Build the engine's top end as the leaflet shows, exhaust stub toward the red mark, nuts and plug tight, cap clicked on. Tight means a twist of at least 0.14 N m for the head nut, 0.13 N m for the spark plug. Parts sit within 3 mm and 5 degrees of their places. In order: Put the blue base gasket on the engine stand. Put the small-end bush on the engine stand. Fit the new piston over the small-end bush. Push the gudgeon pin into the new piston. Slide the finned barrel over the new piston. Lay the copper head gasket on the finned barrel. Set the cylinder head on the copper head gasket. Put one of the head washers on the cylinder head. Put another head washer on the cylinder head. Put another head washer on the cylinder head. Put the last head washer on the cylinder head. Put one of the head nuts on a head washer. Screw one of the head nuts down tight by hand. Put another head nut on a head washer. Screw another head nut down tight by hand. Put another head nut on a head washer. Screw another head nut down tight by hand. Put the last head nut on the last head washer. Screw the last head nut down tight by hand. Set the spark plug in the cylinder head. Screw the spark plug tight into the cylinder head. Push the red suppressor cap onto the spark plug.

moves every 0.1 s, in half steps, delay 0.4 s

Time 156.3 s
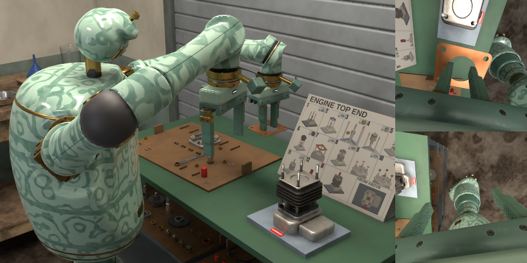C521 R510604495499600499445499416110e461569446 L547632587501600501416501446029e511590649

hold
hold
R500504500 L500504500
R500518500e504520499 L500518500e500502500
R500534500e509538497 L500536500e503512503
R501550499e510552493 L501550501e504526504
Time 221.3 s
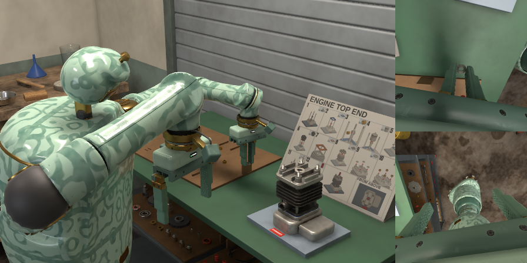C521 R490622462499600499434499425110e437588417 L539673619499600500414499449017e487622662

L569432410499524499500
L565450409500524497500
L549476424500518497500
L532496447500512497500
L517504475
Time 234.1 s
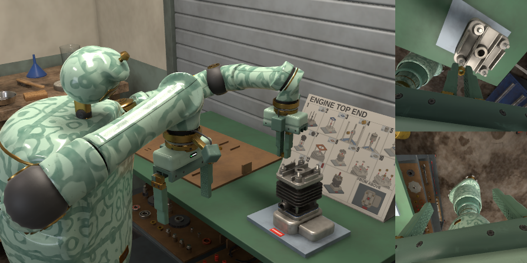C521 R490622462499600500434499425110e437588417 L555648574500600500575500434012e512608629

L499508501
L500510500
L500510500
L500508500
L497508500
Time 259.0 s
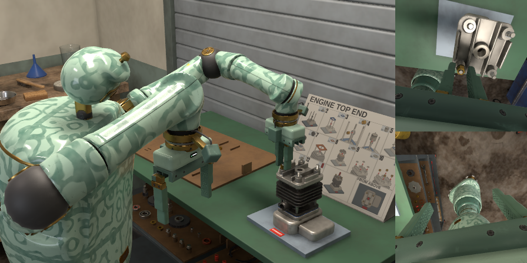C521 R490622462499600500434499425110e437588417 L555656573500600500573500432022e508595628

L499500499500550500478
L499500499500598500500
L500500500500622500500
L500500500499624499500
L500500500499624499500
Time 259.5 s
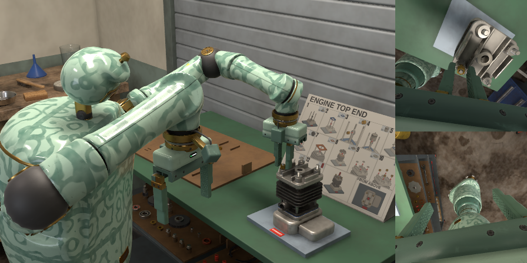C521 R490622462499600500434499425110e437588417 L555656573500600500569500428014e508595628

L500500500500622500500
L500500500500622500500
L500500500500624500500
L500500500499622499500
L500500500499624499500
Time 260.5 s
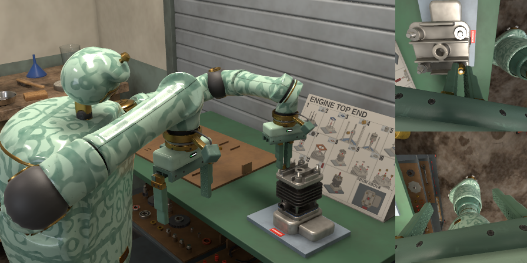C521 R490622462499600500434499425110e437588417 L555656573500600500401500486012e512613630

L500500500499622499500
L500500500499622499500
L500500500499616499500
L500500500499592499500e500516500
L500500500499562499500
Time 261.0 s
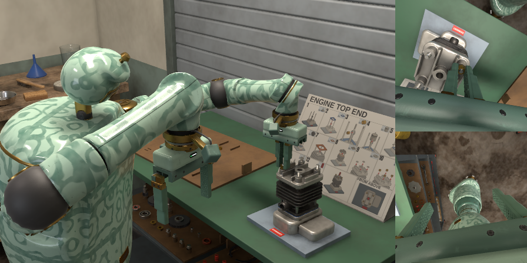C521 R490622462499600500434499425110e437588417 L554656573500600500442500582012e514621629

L500500500499548499500e500500500
L500500500499544499500
L500500500499542499500
L500500500499544499500e499500504
L500500500500544500500
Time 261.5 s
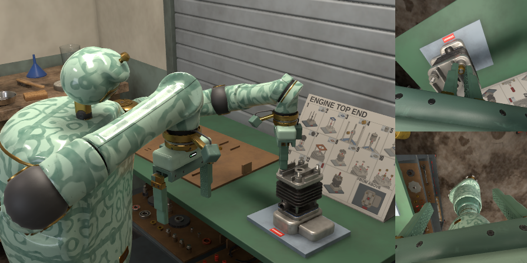C521 R490622462499600500434499425110e437588417 L554656573500600500513500599012e515624628

L500500500500542500500
L500500500500534500500e500502500
L500500500499522499500
L500500500500500500500
hold
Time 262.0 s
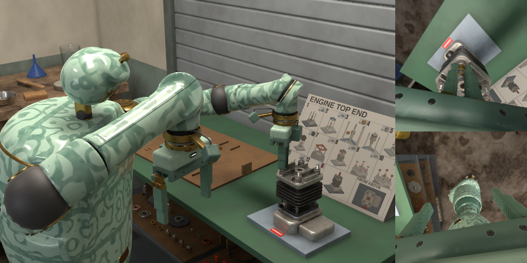C521 R490622462499600500434499425110e437588417 L555656573500600500549500587012e515625628

hold
hold
hold
hold
hold
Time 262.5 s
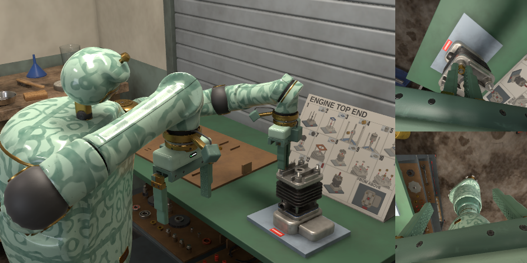C521 R490622462499600500434499425110e437588417 L555656573500600500554500584012e515624628

L500500500499530499500
L500500500499556499500e500502500
L500500500499546499500
L500500500500520500500
hold
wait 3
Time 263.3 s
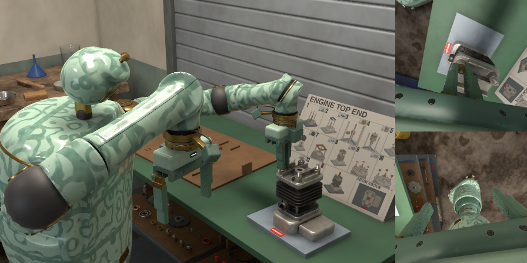C521 R490622462499600500434499425110e437588417 L555656573500600500574500568012e515625629

hold
L500500500500514500500
L500500500500526500500e500500500
L500500500500522500500
hold
hold
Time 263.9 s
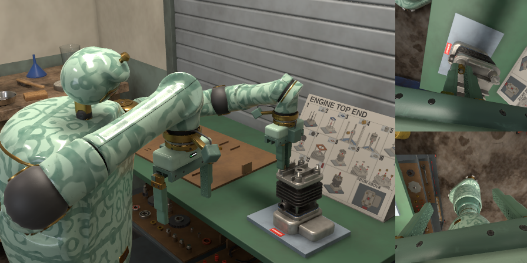C521 R490622462499600500434499425110e437588417 L555656573500600500576500565012e515625628

hold
L499500501499502499512
hold
L500498500500502500500
hold
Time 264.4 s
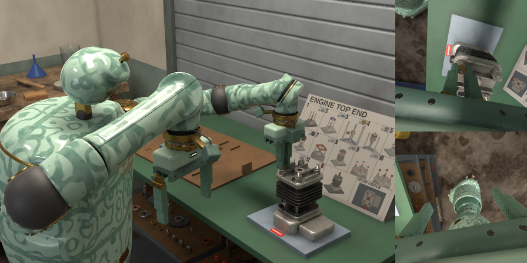C521 R490622462499600500434499425110e437588417 L555656573500600500582500558013e515624628

L499498499
hold
hold
hold
L496478504500494500500
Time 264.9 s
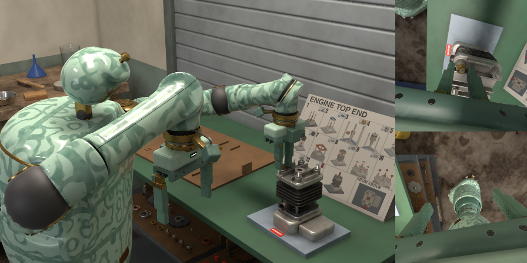C521 R490622462499600500434499425110e437588417 L555656573500600500582500557025e515625628

L490462515500482500500
L475468541500448500500
L459488567500414500500
L451506581500396500500
L448520587500388503500
L448530587500386503500
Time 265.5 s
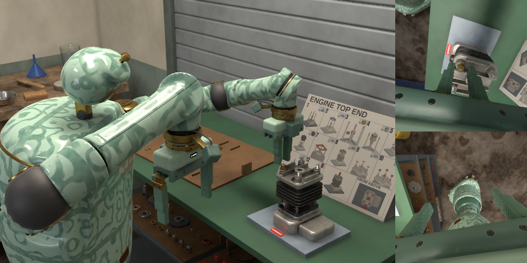C521 R490622462499600500434499425110e437588417 L552651577500600500571500570025e513620632

L448536587500386503500
L448540584501388501500
L446542586501386501500
L448540587501386501500
L448540587500386503500
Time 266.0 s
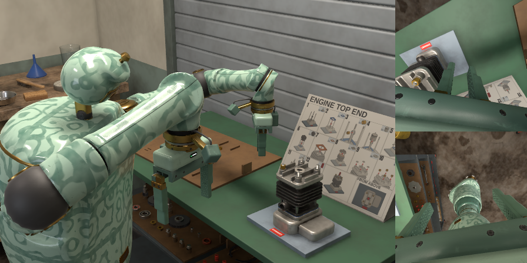C521 R490622462499600500434499425110e437588417 L539656598501600499483501598025e496618654

L448540584500390503500
L448542584501390501500
L449540586501388501500
L449540586501388501500
L449540586501388501500e404524521
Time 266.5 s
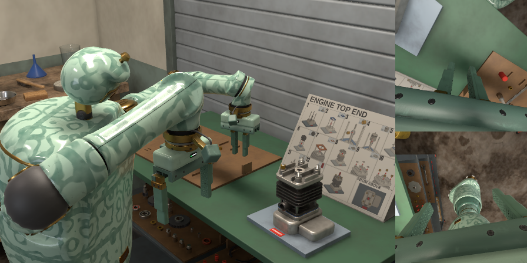C521 R490622462499600500434499425110e437588417 L525667620500600499407500536025e474624669

L448540584501388501500e404522513
L449540586500388500500e405516506
L449540586500388500500e408508500
L448540584499388501500e417506495
L448540584500386503500e425500492
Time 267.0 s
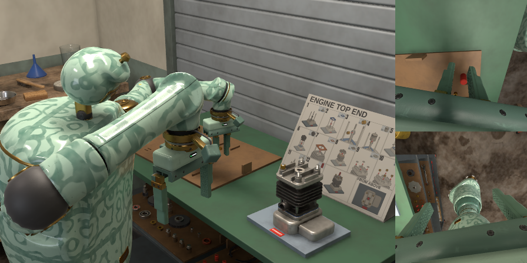C521 R490622462499600500434499425110e437588417 L512678642500600500419500441025e448630675

L451540584501388501500e434498489
L452542580501396501500e442496489
L462544562500420500500e456506489
L475540538500450500500
L488526517500476500500
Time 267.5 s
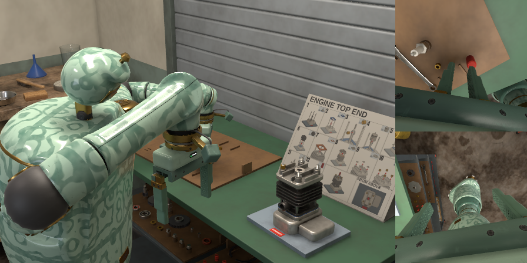C521 R490622462499600500434499425110e437588417 L498689663500600500508500400025e427631674

hold
L499500501
hold
L500500500500498500500
L503502500500480500500
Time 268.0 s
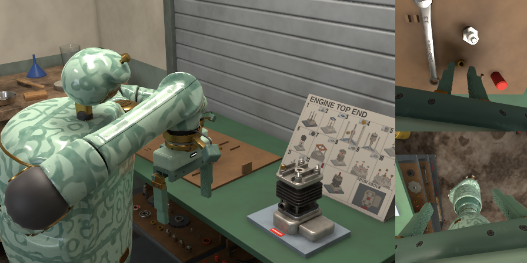C521 R490622462499600500434499425110e437588417 L492697672500600499548499413025e421632672

L503506500501458499500e504494501
L503506500501448499500
L501508501500450500500e504496501
L501508501500468500500
L500510500
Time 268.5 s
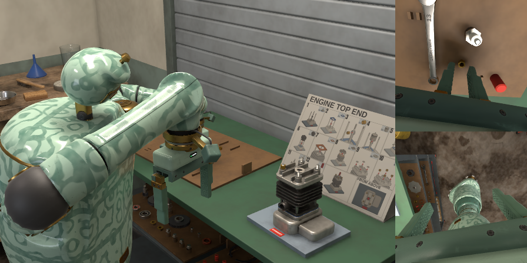C521 R490622462499600499434499425110e437588417 L493697673500600500561500420025e421631672

L499510499
L500510500500500500500
L500510500
L500510500
L500510500
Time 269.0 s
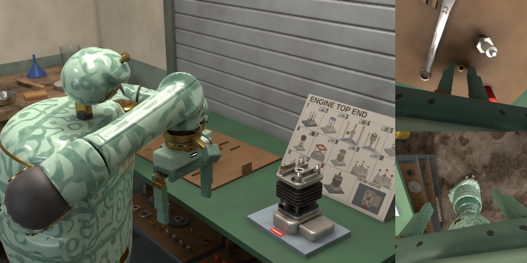C521 R490622462499600500434499425110e437588417 L493700673500600500577500437025e422631673

L500510500
L499510501
L500500500
hold
hold
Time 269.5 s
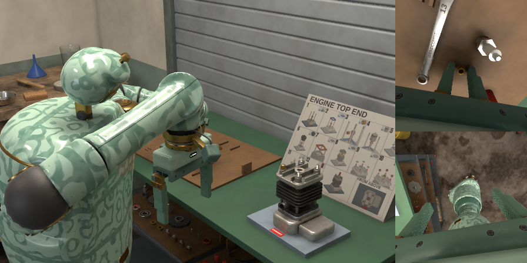C521 R490622462499600500434499425110e437588417 L493703673500600500578500437025e423631673

hold
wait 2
L497500500500500500482
hold
hold
L500498500
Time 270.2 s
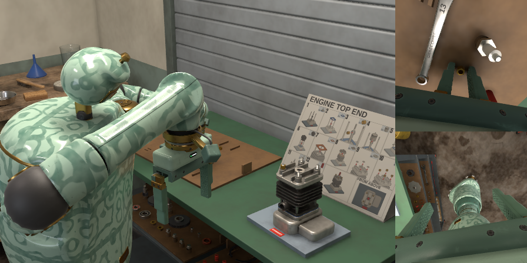C521 R490622462499600500434499425110e437588417 L493703673500600500577500437025e423631673

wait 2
L503476494
L512450486
L529432461500498500500e528480506
L549428436499496501500
L565434417499496501500
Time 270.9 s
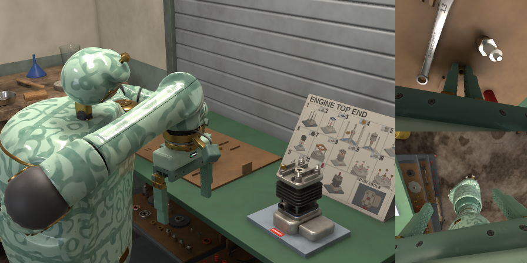C521 R490622462499600499434499425110e437588417 L493701672500600500578500437012e423630673

L575440408499496501500
L576446404500494500500e607492504
L575448405500494500500e613502496
L575446405500494500500e615506489
L575448405
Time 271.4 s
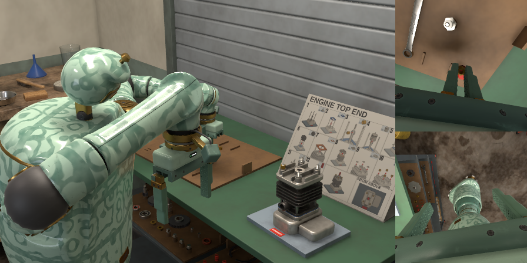C521 R490622462499600499434499425110e437588417 L507684657500600500579500439012e437624675

L575448405499496499500
L575448405499494499500
L573446406500494500500
L575446405500494500500
L575446405e603478428
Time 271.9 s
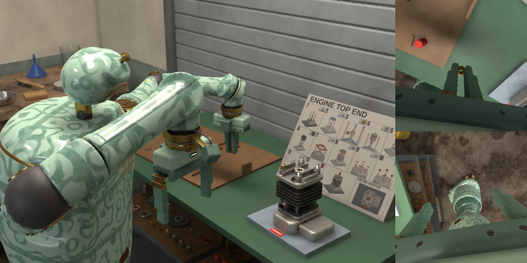C521 R490622462499600499434499425110e437588417 L527670632500600501582500443012e468625672

L573448406499496499500e589454422
L575448405500494497500e580440416
L575452405500494497500e572442408
L578462405500494497500
L581468402500494497500
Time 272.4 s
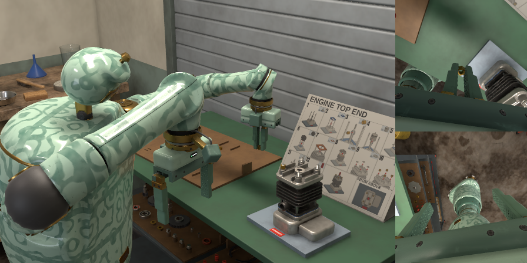C521 R490622462499600499434499425110e437588417 L549655605499600500585501448012e496622654

L579482404500494497500
L578488405500494497500
L563502425
L542510451499498496500
L522510479497498497500
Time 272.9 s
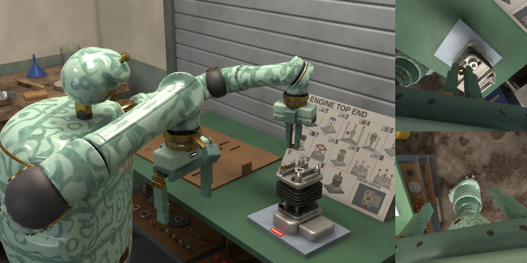C521 R490622462499600499434499425110e437588417 L568647583499600501588501452012e514610626

hold
hold
L500500503
hold
L499502501
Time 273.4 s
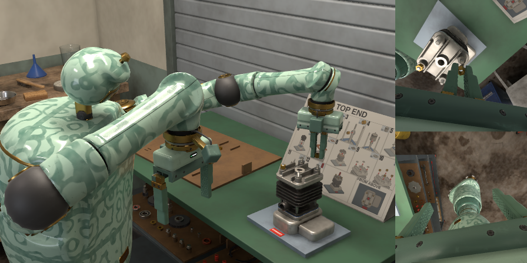C521 R490622462499600499434499425110e437588417 L577648571500600500589500454012e519610609

L500506503501500499500
L500508503
L501508501
L500508500
L500510500
L499510501
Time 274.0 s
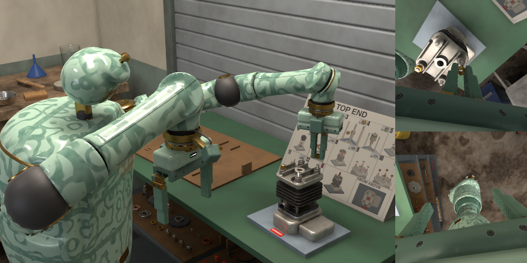C521 R490622462499600500434499425110e437588417 L578649572501600500589500454012e519611610

L499510501
L499510501
L499512501
L499512501
L500510500
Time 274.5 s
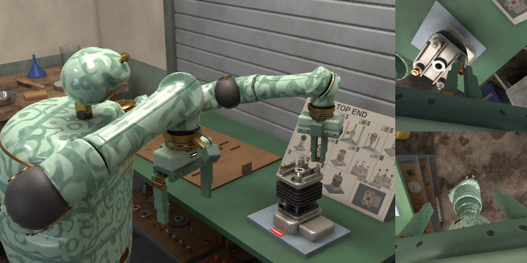C521 R490622462499600500434499425110e437588417 L578652572501600500589500454012e519613610

L500510500
L499510501
L499506501
hold
hold
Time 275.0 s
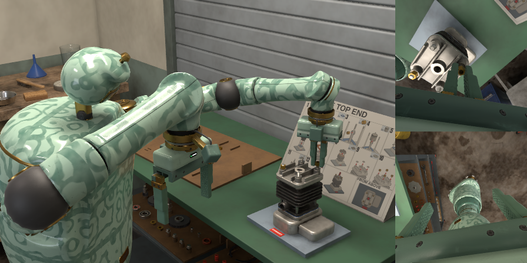C521 R490622462499600500434499425110e437588417 L578655572500600500589500454012e519614611

hold
L499500501500548500500
L499498501500598500500
L499498501500622500500
L499498501500622500500
L499498501500620500500e504528490
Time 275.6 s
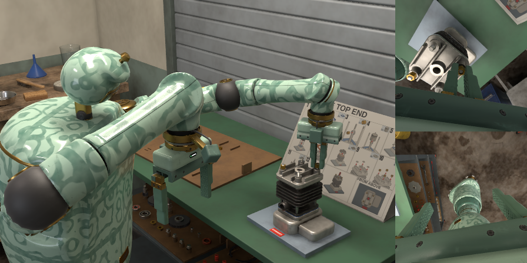C521 R490622462499600500434499425110e437588417 L578656572501600500583500444012e519615611

L499498501500622500500
L499498501500620500500
L499498501500620500500
L499498501499622499500e501514496
L500498503499622499500e500506500
